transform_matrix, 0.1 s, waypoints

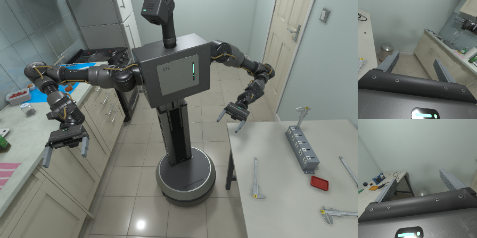R 414 -531 434, 99 -13 -7, -13 -99 -1, 110. L 382 130 244, 47 -87 -14, -84 -49 23, 90. Base. Camera 915 -283 908, -70 22 -68, 39 92 -10
right matrix: 0.067 -0.129 0.989 0.414 -0.017 -0.992 -0.128 -0.531 0.998 -0.009 -0.069 0.434; gripper: 0.110
left matrix: 0.270 -0.838 0.474 0.382 -0.006 -0.493 -0.870 0.130 0.963 0.232 -0.138 0.244; gripper: 0.090
base: 0.000 0.000 0.000

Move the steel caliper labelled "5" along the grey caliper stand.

right matrix: 0.068 -0.130 0.989 0.415 -0.017 -0.991 -0.129 -0.531 0.998 -0.008 -0.070 0.434
left matrix: 0.268 -0.824 0.500 0.379 -0.011 -0.521 -0.853 0.206 0.963 0.223 -0.149 0.218; gripper: 0.087
